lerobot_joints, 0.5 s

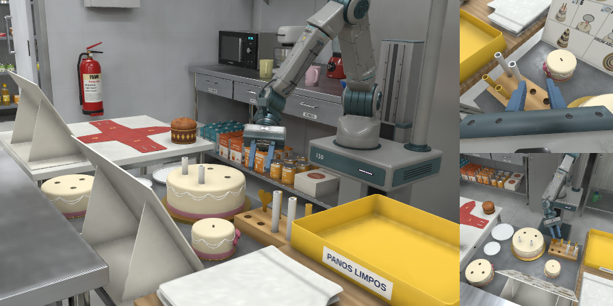R joints -26 32 -30 121 -67 -47 -137, 615 128 177, 59 53 -61, 67 -74 1, 34. Torso joints 513. Base. Camera 1356 993 557, -57 -77 -29, -81 59 2
{"j1.pos": -26.1, "j2.pos": 32.2, "j3.pos": -29.8, "j4.pos": 121.3, "j5.pos": -66.5, "j6.pos": -46.7, "j7.pos": -137.3, "grip.pos": 31, "t1.pos": 512.5, "forward.pos": 0.0, "left.pos": 0.0, "turn_left.pos": 0.0}

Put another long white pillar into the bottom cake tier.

{"j1.pos": -31.4, "j2.pos": 31.8, "j3.pos": -28.4, "j4.pos": 121.9, "j5.pos": -64.5, "j6.pos": -45.2, "j7.pos": -138.5, "grip.pos": 31, "t1.pos": 511.9, "forward.pos": 0.0, "left.pos": 0.0, "turn_left.pos": 0.0}
